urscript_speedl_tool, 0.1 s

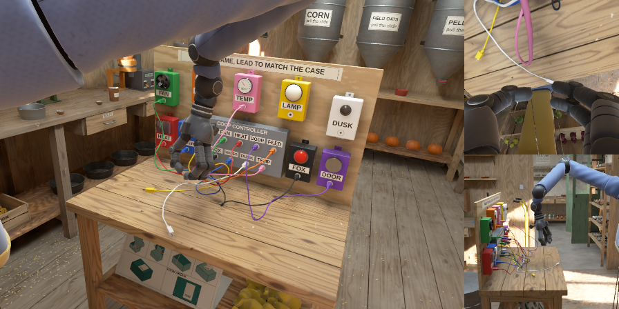R -107 394 802, -21 96 -19, 71 1 -70, 30, tips 0 -27 159, 15 26 160, -15 26 160. Base. Camera 542, 3 37 93, 100 -8 0

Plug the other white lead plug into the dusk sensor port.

speedl(in_tool([-0.061, -0.003, 0.122, -0.33, -0.02, -1.24]), a=5)
rq_move(204)
set_thumb([0.000, 0.000, 0.000])
set_index([0.000, 0.000, 0.000])
set_middle([0.000, 0.000, 0.000])
set_base([0.000, 0.000, 0.00])
